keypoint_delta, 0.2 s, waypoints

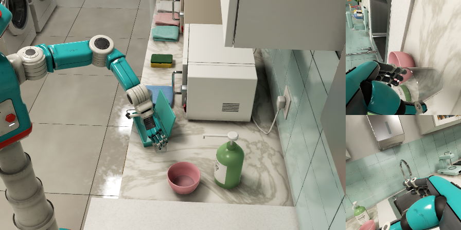R -429 641 613, 82 19 54, 56 -17 -81, 63, tips 10 -8 81, 14 69 82, 3 70 83, -8 70 80, -19 69 68. L -42 910 908, 48 87 11, -8 -9 99, 45, tips 11 -5 83, 14 -61 84, 2 -57 83, -8 -56 80, -18 -57 72. Camera 1004, 0 66 75, 100 0 0

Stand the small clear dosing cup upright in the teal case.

R500500500500500500500500500 L493502541487501505502499537t500483498i500507501m501513497r500500500l500500500
